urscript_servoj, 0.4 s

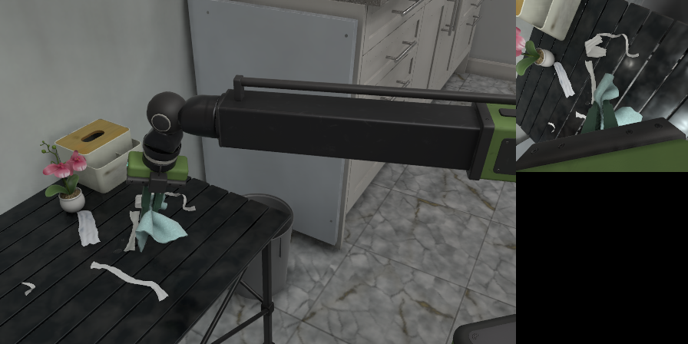R joints -65 376 -3 -72 67, 471 881 591, 18 26 -95, 0 -96 -27, 8. Torso joints 334. Camera -333 810 1208, 81 -16 -56, -21 -98 -2
servoj([-1.1389, 0.376, -0.0555, -1.2521, 1.1688])
rq_move(237)
set_torso([0.334])

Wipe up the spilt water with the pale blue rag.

servoj([-1.1389, 0.376, -0.0554, -1.2498, 1.1699])
rq_move(243)
